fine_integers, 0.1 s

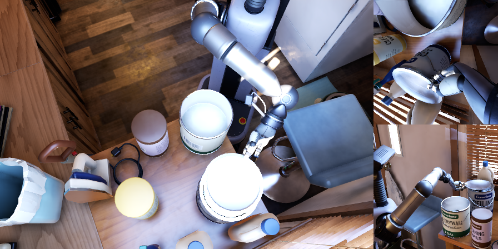R 571 121 218, 98 -17 0, 0 0 -100, 0, tips 13 32 104, 21 43 106, 5 44 104, -8 36 47. Camera 816 22 1006, -34 -11 -93, -34 94 1
57081,12089,21811,-11205,13341,-13372,0,1253,3214,10447,2063,4289,10583,520,4413,10433,-841,3591,4659

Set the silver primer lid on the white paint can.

57032,12108,21513,-11239,13323,-13395,0,1886,6677,8448,1427,2427,9637,384,3033,9595,-839,3594,4651
